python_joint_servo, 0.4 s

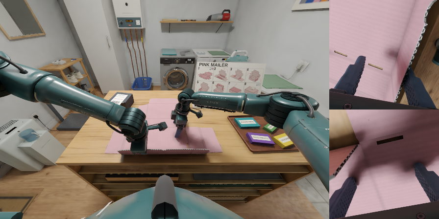R joints 84 23 -100 81 -89 70 -33, 509 -63 16, 0 15 -99, -100 -1 0, 89. L joints 109 27 -121 126 -105 64 14, 378 87 64, 27 -1 -96, -96 -4 -27, 56. Torso joints 404. Base. Head 0 40. Camera 113 0 482, 77 0 -64, 0 -100 0
right.servo_j([1.473, 0.406, -1.740, 1.414, -1.545, 1.224, -0.581])
right.gripper.move(0.089)
left.servo_j([1.906, 0.471, -2.115, 2.199, -1.841, 1.119, 0.237])
left.gripper.move(0.056)
torso.move(0.404)
base.move(0.000, 0.000, 0.000)
head.move(0.001, 0.698)

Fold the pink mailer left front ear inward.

right.servo_j([1.455, 0.405, -1.753, 1.416, -1.560, 1.204, -0.585])
right.gripper.move(0.090)
left.servo_j([1.889, 0.775, -2.200, 2.251, -1.836, 1.091, -0.029])
